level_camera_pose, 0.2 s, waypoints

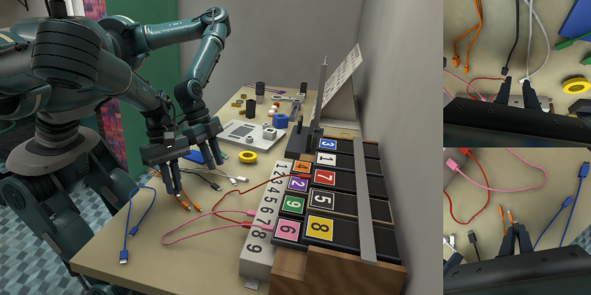R -114 452 677, 20 94 -27, -81 0 -59, 11. L -14 446 793, 35 90 -27, 61 0 79, 24. Base. Camera 503, 0 45 89, 100 -1 0
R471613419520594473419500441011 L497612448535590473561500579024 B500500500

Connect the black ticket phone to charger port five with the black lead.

R464613414517594471414500449000 L494614440538589473558500582024
